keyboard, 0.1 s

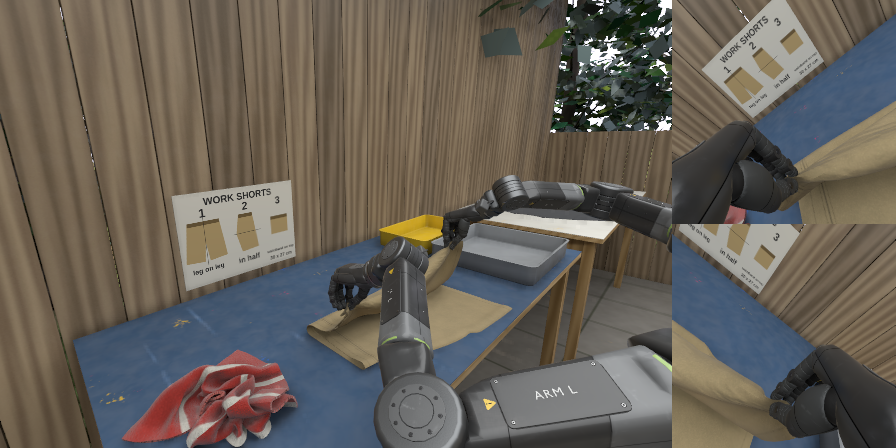R 328 323 937, -16 97 16, -67 -23 71, 0, tips 17 38 124, 22 52 126, 5 49 126, -12 47 122, -28 49 109. L 19 382 706, -22 95 23, 65 32 -69, 0, tips 16 -38 124, 22 -51 126, 5 -49 127, -12 -47 121, -28 -49 109. Base. Camera 491, -1 26 97, 100 3 0

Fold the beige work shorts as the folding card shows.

R> d4 f6 s5 L> d2 f4 s3
